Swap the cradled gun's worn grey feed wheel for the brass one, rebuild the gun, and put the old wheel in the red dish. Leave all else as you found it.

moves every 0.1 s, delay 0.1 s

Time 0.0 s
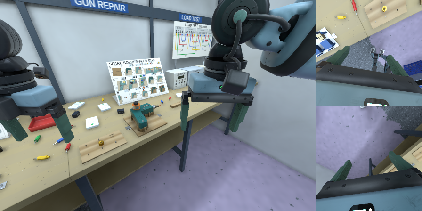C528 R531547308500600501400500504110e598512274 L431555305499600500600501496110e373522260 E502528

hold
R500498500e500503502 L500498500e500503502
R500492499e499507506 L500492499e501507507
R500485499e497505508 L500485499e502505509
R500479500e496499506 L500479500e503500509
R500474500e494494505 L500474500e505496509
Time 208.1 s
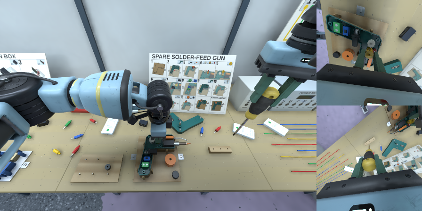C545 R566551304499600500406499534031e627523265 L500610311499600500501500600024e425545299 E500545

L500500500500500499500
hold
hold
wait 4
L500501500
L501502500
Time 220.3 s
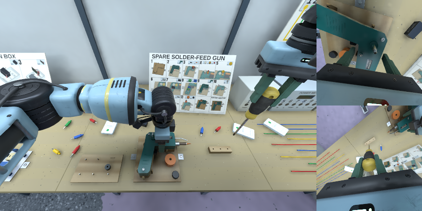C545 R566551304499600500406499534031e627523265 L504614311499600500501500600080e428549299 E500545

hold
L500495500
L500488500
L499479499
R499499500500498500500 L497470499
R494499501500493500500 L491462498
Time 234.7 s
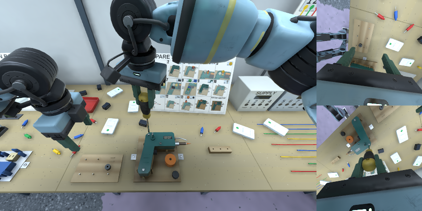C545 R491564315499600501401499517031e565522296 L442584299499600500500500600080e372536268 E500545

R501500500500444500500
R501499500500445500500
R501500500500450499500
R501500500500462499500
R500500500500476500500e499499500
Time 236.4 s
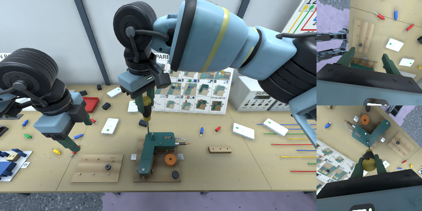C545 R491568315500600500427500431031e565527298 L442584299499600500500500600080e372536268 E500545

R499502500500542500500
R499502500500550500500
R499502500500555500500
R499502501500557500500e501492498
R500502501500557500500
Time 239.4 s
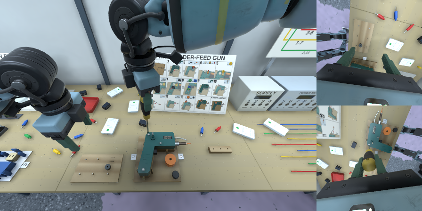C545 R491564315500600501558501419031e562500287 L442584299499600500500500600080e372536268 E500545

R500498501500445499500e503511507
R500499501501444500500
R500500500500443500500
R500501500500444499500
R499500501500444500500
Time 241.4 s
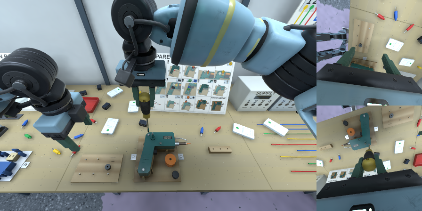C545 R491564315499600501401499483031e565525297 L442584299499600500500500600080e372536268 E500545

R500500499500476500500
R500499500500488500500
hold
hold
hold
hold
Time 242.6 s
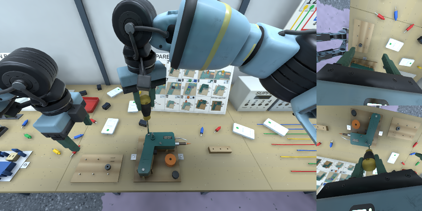C545 R491567316500600500407500463031e565526298 L442584299499600500500500600080e372536268 E500545

R500504500500529500500
R500502501500541500500
R500502501500549500500
R500502501500554500500
R500502501501556500500e501491498
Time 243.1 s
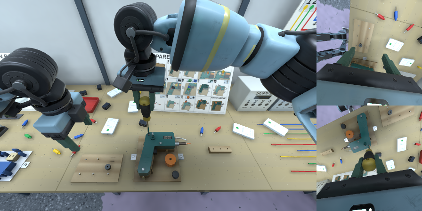C545 R491568316499600500405499532031e565525297 L442584299499600500500500600080e372536268 E500545

R500502501501556499500
R500502501500557499500
R500502501500556500500
R501502501500556500500e499489497
R501502500500556499500
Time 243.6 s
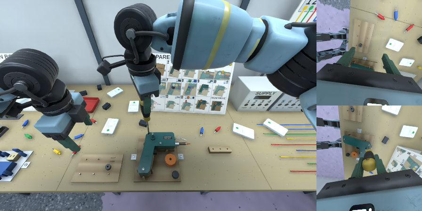C545 R491568316499600501483499599031e565520296 L442584299499600500500500600080e372536268 E500545

R501502500500556499500
R501502500500556499500
R501502500500556499500
R501502499500556499500e498487495
R501502499500556500500
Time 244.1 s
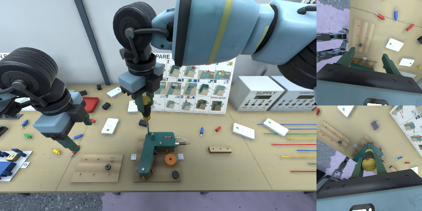C545 R491568316500600502578499562031e565514294 L442584299499600500500500600080e372536268 E500545

R501502499499556500500
R501502499499556500500
R500502499499556500500
R500502498499555500500e495487494
R499502498499552500500
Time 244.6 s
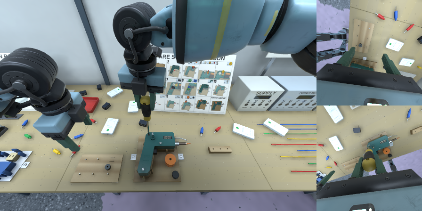C545 R491568316500600502592500461031e564507291 L441584299499600500500500600080e372536268 E500545

R499500498500540500500
R499498499499525500500
R500494500499503500500
R500491500500482501500
R500492500500464501500
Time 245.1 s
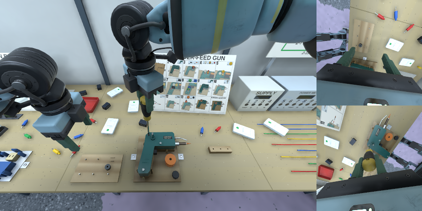C545 R491566316501600501568500426031e563504290 L442584299499600500500500600080e372536268 E500545

R500494500500452500500
R499496501500446499500
R499499501500444499500
R499500500500444500500e502509504
R500500500500444500500
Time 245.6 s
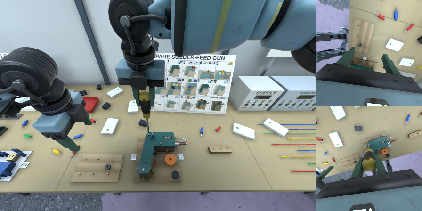C545 R491564316501600501599499512031e564510292 L442584299499600500500500600080e372536268 E500545

R500500500500444500500
R499500500500445500500
R499500500500445500500
R500500500500444500500
R500500500500444500500e500508503
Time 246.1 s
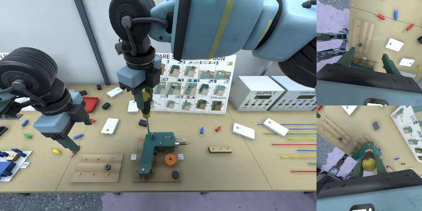C545 R491564316500600502537498593031e565517295 L442584299499600500500500600080e372536268 E500545

R500500500500444500500
R500499499500444500500
R500500499500444500500
R500500499499444500500
R500500500500444500500e498506502
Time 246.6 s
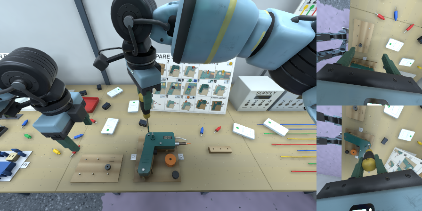C545 R491564316499600501436498577031e565522297 L442584299499600500500500600080e372536268 E500545

R500500500500445499500
R500499499500444499500
R500500499500444500500
R501501499500444500500
R501500500500447500500
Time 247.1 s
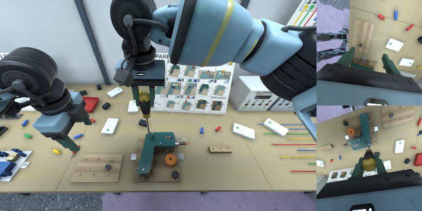C545 R491564315499600500402499482031e564526297 L442584299499600500500500600080e372536268 E500545

R501500500500451500500e499503501
R500500500500463500500
R500500500500476500500
R500500500500489500500
R500499500500497500500
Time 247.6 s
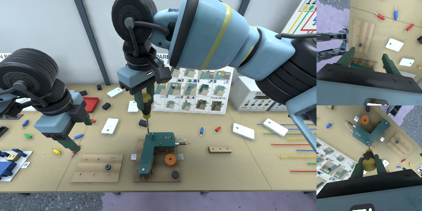C545 R491564316500600500437500423031e564528298 L442584299499600500500500600080e372536268 E500545

hold
hold
hold
R501502500
R501504500
R501507500
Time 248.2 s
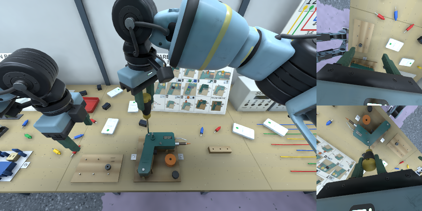C545 R491565316500600500437500422031e564528298 L442584299499600500500500600080e372536268 E500545

R500509500500501500500
R500508500500507500500
R500505500500516500500
R500503500500530500500
R499502500500542500500
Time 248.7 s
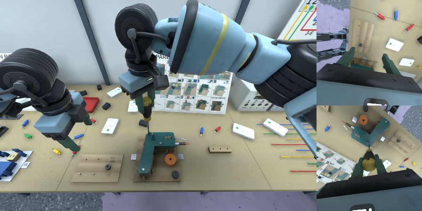C545 R491568316500600500419500441031e565529298 L442584299499600500500500600080e372536268 E500545

R499502500500551500500
R499502501500555500500e502492499
R499502501500557500500
R500502501501557500500
R500502501501557499500
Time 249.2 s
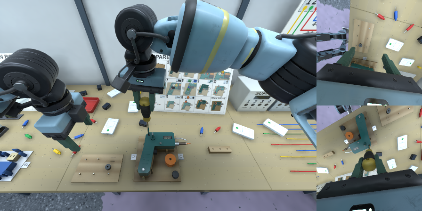C545 R491568316499600500408499538031e565526298 L442584299499600500500500600080e372536268 E500545

R500502502500557499500
R500502502500557499500
R501502501501557499500e502490497
R501502500501557499500
R501502501500557499500
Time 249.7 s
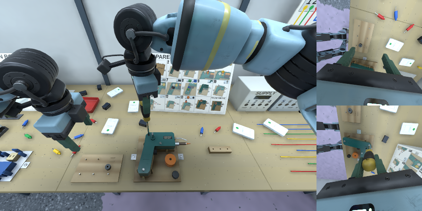C545 R491568316499600502490498600031e565522297 L442584299499600499500501600080e372536268 E500545

R501502501500557499500
R502502500500557499500
R502502500500557499500e499488496
R502502500500557499500
R501502500500557499500
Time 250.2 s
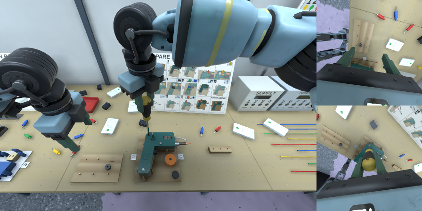C545 R491568316499600502583499555031e565516295 L442584299499600500500501600080e372536268 E500545

R501502499500557499500
R501502499499557500500
R501502499499557500500e499488495
R500502499499557500500
R500502498499557500500
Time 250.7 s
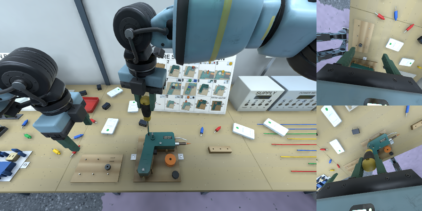C545 R491568316500600502588500453031e564510292 L441584299499600500500500600080e372536268 E500545

R500502498500556500500
R499502498500554500500
R499500499499545500500
R499499500499531500500
R499495500500509500500
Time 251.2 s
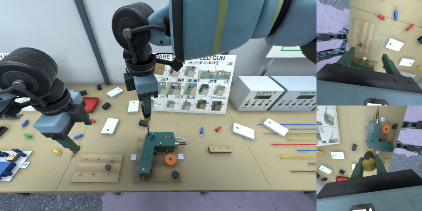C545 R491568315501600500520500402031e563505290 L442584299499600500500501600080e372536268 E500545

R500491500500488501500
R500491500500468501500
R501494501500454500500e502505503
R500496501500447500500
R499498500500445500500
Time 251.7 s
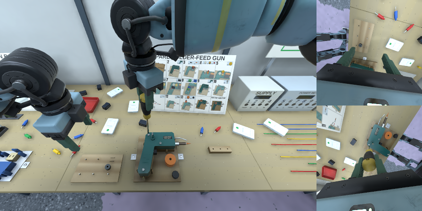C545 R491564316500600501574500433031e564507291 L442584299499600500500500600080e372536268 E500545

R500500501500444500500
R500500501501443500500
R500500500501444500500
R499499500500444499500
R499500500500444499500
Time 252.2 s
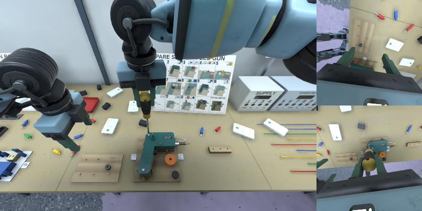C545 R491564316500600502594499533031e565514294 L442584299499600500500500600080e372536268 E500545

R499500500500443500500e500508503
R500500500500443500500
R500500500500444500500
R500500500499444500500
R499500500500443500500
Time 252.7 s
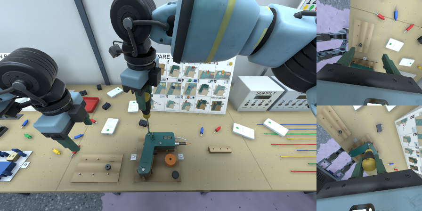C545 R491564316499600502515498599031e565520296 L442584299499600500500500600080e372536268 E500545

R499500499500444500500
R500500499500444500500e499506502
R501500499500443500500
R501500499500444500500
R500500499500444500500
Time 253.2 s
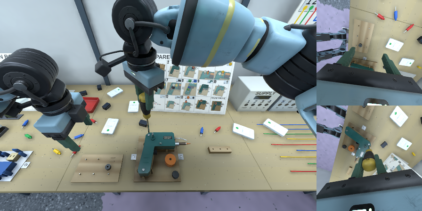C545 R491564316499600501420498560031e565524297 L442584299499600500500500600080e372536268 E500545

R500500500500444499500
R500500500500445499500
R501500499500449500500
R501499499500462500500e501497499 Le500500500
R501500500500476500500e502487497
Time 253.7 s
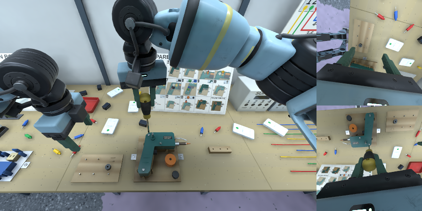C545 R491564315500600500404500471031e564527298 L442584299499600500500500600080e372536268 E500545

R500500500500489500500
R500499500500497500500
hold
hold
R500500500500500500500
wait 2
R500502500
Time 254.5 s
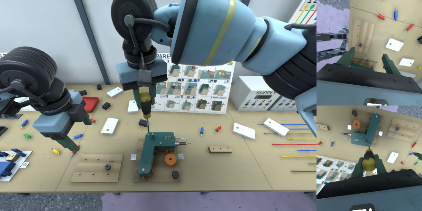C545 R491563315500600500408500461031e565523297 L442583299499600500500500600080e372535268 E500545

R499505500
R499508500
R500509500500501500500
R500507500500508500500
R500504500500517500500
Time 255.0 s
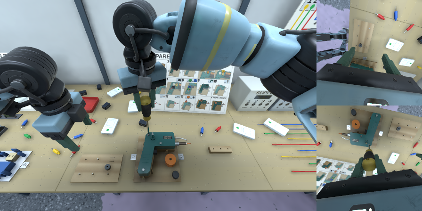C545 R491567315500600500406500466031e565525297 L442583299499600500500500600080e372535268 E500545

R499503501500531500500
R499502501500544500500
R499502501501552500500
R500502501501556500500e501491498
R500502501501557500500
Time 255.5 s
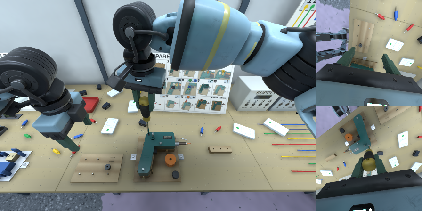C545 R491568316499600500411499546031e565523297 L442584299499600500500500600080e372535268 E500545

R500502501500557500500
R500502501500557500500e501490497
R500502501500557500500
R500502501500556500500
R501502501500552499500
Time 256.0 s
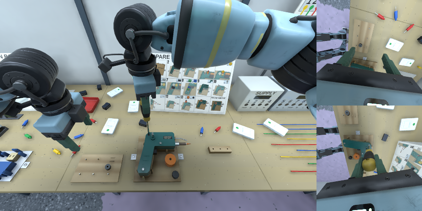C545 R491568316499600501498498600031e565518296 L442584299499600500500500600080e372536268 E500545

R501502500500540499500
R501502500500526500500
R500502500500513500500
R500502500500505500500
hold
